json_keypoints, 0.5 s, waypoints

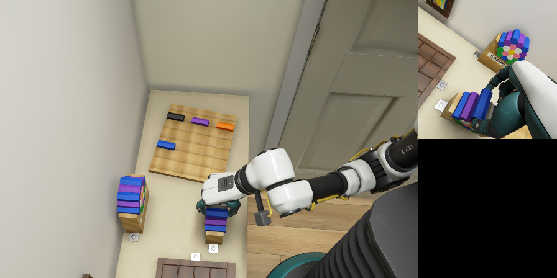R 382 -295 138, 3 4 -100, 93 -38 1, 32, tips 15 14 125, 15 77 125, 6 44 64, -10 42 57, -22 41 52. Camera 533 33 1040, -19 -50 -85, -95 32 2
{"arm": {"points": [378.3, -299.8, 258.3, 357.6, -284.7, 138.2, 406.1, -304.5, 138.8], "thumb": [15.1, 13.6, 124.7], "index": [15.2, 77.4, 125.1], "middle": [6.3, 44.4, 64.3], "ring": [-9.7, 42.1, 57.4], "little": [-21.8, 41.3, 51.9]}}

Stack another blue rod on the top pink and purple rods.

{"arm": {"points": [378.1, -300.8, 239.2, 357.1, -285.6, 119.1, 406.4, -305.7, 119.7], "thumb": [15.1, 11.4, 124.7], "index": [15.1, 79.5, 125.1], "middle": [6.3, 44.4, 64.2], "ring": [-9.8, 42.2, 57.2], "little": [-21.5, 41.3, 51.9]}}
